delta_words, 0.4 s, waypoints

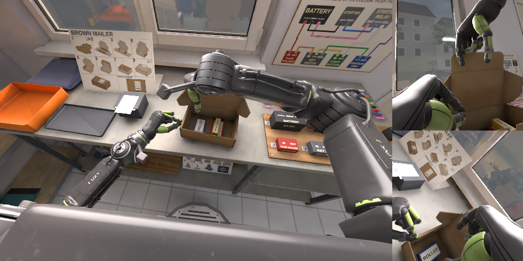R -8 361 366, 3 99 13, -33 -11 94, 38, tips 15 11 125, 15 83 125, 7 44 75, -10 40 66, -21 39 60. L -68 467 359, 79 47 40, -11 75 -65, 0, tips 14 -38 124, 18 -49 125, 6 -44 69, -10 -41 61, -21 -40 55. Base. Head 6 56. Camera 593, 0 83 56, 100 0 0

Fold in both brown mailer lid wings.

R right 37 down 36 near 21 tipnear 3 ccw 26 tipleft 6 close 1t500500500i500500500m500500500r500500500l500500500 L right 0 tipaway 0t500497499i500499500m500500500r500500500l500500500 B500500500 E501500
